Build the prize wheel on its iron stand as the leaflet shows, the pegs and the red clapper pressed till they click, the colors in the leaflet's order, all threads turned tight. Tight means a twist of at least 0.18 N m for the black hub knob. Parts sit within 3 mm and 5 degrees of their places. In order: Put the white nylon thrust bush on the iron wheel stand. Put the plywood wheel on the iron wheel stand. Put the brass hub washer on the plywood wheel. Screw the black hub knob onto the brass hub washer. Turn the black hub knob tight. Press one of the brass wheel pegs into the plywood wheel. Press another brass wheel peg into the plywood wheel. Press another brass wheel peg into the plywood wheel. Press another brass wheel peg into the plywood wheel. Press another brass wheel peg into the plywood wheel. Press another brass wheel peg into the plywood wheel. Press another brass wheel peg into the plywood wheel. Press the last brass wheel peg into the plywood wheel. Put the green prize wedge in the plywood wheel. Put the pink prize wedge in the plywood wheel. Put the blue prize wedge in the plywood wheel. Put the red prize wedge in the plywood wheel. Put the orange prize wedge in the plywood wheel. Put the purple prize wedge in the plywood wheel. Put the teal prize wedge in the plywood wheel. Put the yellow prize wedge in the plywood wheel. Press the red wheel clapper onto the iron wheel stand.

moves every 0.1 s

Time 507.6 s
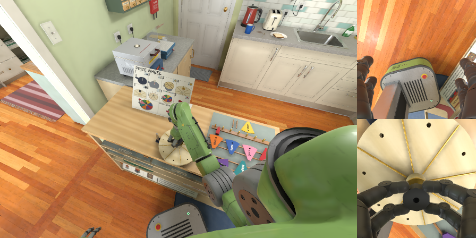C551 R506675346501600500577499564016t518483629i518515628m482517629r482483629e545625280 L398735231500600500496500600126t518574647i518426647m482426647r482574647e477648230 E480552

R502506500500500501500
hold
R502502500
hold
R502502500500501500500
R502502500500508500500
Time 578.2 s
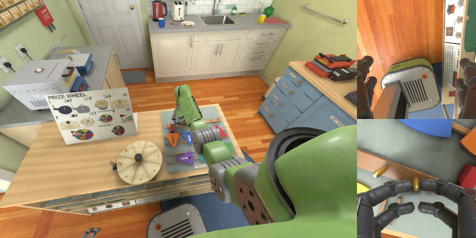C551 R510687391499600500415499447005t518489631i518510631m482509630r482489631e537621319 L398735230500600500496500600126t518574647i518426647m482426647r482574647e477650230 E480552

Ri500501499m500495500r500505500
Rr500505500
Rt500499500m500497500r500505500
Rt500505498i500493497m500494496r500505496
Rt500503500i500498500m500498499r500503499
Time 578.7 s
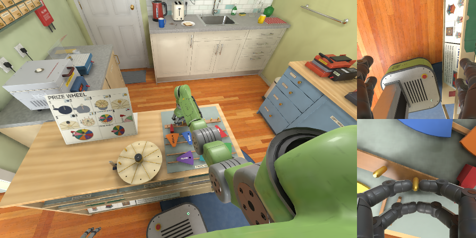C552 R510687391499600500415499447005t519489630i518510630m482506631r482494630e537621318 L398735230500600500496500600126t518574647i518426647m482426647r482574647e477650230 E480552

Rt500505500i500496500
Rt500503498i500496498m500494497r500507497
Rt500507495i500489493m500487492r500513492
Rt500510492i500483488m500482487r500518487
Ri500484489r500517488
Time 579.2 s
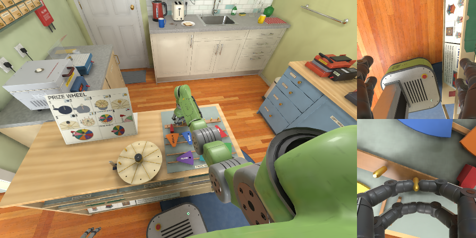C552 R510687391499600500415499447003t519490629i518509630m482505631r482494631e537621318 L398735230500600500496500600126t518574647i518426647m482426647r482574647e477650230 E480552

Rt499510494i500483490m500482488r500518488
hold
hold
R501491500t500510494
R501479500
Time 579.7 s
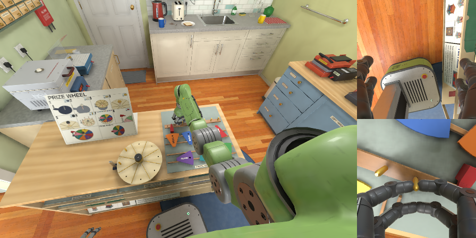C552 R509684391499600500415499447003t518490630i518509630m482505631r482494631e537621318 L398735230500600500496500600126t518574647i518426647m482426647r482574647e477650230 E480552

R497466497e488484496 Le480504502
R490459493500501500500
R479460486500502499500
R469468480499502499500
R461479475499503500500
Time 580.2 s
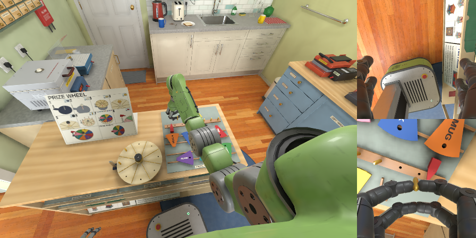C551 R499666384500600501414500450003t518490630i518509630m482505631r482494631e533615315 L398735230500600500496500600126t518574647i518426647m482426647r482574647e477650230 E480552

R458488473499504500500
R456495471499504500500
R456498471499504501500
R456500471499504501500
R457501471499503500500
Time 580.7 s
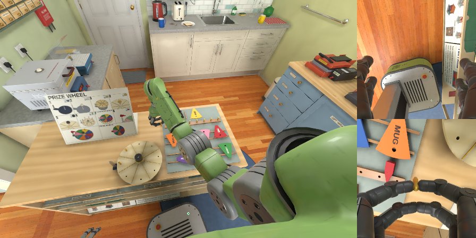C551 R478663371500600500410500456003t518490630i518509630m482505631r482494631e524615309 L398735230500600500496500600126t518574647i518426647m482426647r482574647e477650230 E480552

R457501471500503500500
R457501471500504501500
R457503471500504501500
R459507471500503501500
R464518475
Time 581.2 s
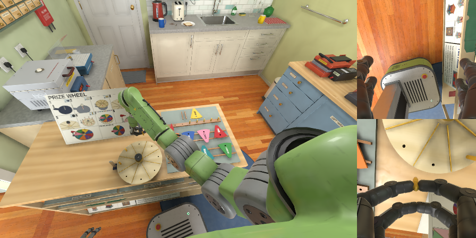C551 R454665356500600500408501461003t518490630i518509630m482505631r482494631e513616304 L399735230500600500496500600126t518574647i518426647m482426647r482574647e478650230 E480552

R473527481
R485528488i499483488m500482487
R496522494
R502513498500500501500
hold
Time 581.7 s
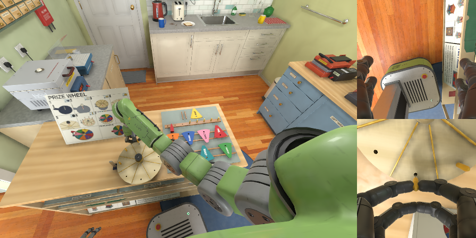C551 R446676351500600500408500462003t518490630i518509630m482505631r482494631e509620302 L399735230500600500496500600126t518574647i518426647m482426647r482574647e478650230 E480552

hold
hold
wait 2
Ri499483488
R503499499i499483488
Ri499483488
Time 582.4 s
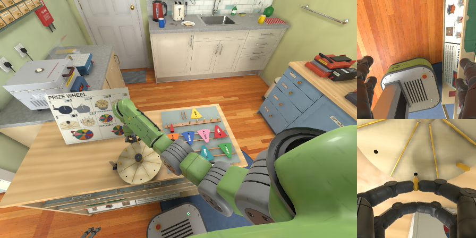C551 R446676351500600500408500462003t518490630i518509630m482505631r482494631e510620302 L399735230500600500496500600126t518574647i518426647m482426647r482574647e478650230 E480552

Ri499483488
Ri499483488
R503501499i499483488
R503503499i498483488
R503508498i498483488
R503510498i498483488
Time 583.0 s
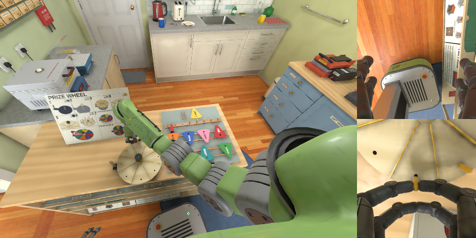C551 R446677351500600500408500462003t518490630i518509630m482505631r482494631e510621302 L399735230500600500496500600126t518574647i518426647m482426647r482574647e478650230 E480552

R503510498i498483488
R502508499i498483488
R503507499i498483488
R503506499i498483488
R503508499i498483488
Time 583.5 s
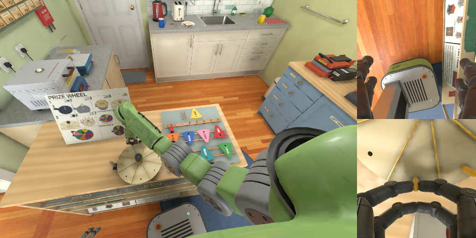C551 R446681351500600500408500462003t518490630i518509630m482505631r482494631e510622302 L399735231500600500496500600126t518574647i518426647m482426647r482574647e478650230 E480552

R504509499i498483488
R504510499i498484489
R504511499i498484490
R504512498t501510495i498484490
R504511498i498484491
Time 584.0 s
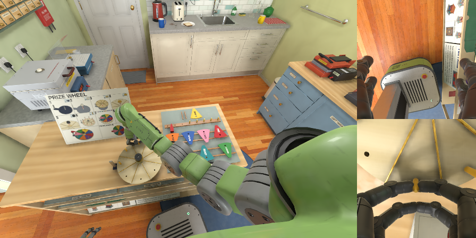C551 R446683351500600500408500462003t518490629i518509628m482505631r482494631e509622302 L398735231500600500496500600126t518574647i518426647m482426647r482574647e477650230 E480552

Ri498484491
Rt500510496i498484491
Ri498484491
Ri498484491
R505507498i498484491
R504504498i498484491
R504500498i498484491
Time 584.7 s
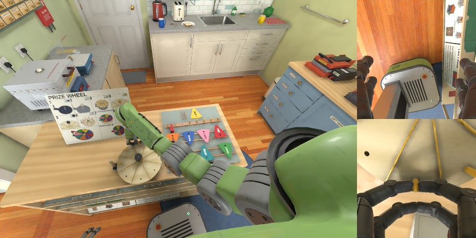C551 R446683351500600500408500462003t519490629i518509629m482505631r482494631e509622302 L398735231500600500496500600126t518574647i518426647m482426647r482574647e477650230 E480552

R503498499i498484491
R503497499t500505497i499491495m500490494r500510494
Rt500500499i500499499m500499500r500501500
Rt500498499i500500499m500501500r500499500
Rt500498499i500501499m500502500r500498500
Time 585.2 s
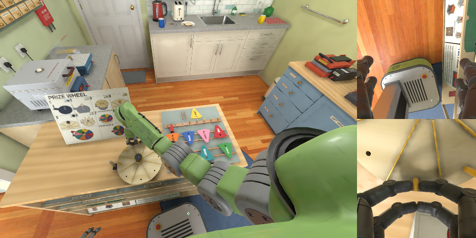C551 R446682351500600500408500462006t519488630i518510629m482507632r482493632e510622301 L399735230500600500496500600126t518574647i518426647m482426647r482574647e478650230 E480552

Rt500498499i500502499m500502499r500498499
Rt500497500i500503500m500503500r500497500
Rt500494501i500508501m500510500r500491500
Ri500506501m500509500r500491500
Rt500498501i500503501
Ri500501501
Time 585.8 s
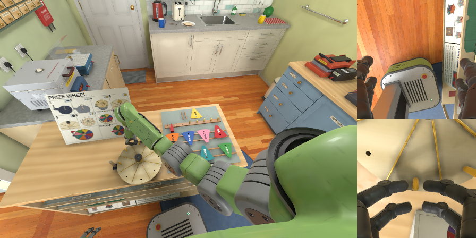C551 R446682351500600500408500462019t519482630i518517630m482516631r482484631e510622301 L399735230500600500496500600126t518574647i518426647m482426647r482574647e478650230 E480552

hold
hold
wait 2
R503489499
R505479500e487483501 Le480504502
R516472507
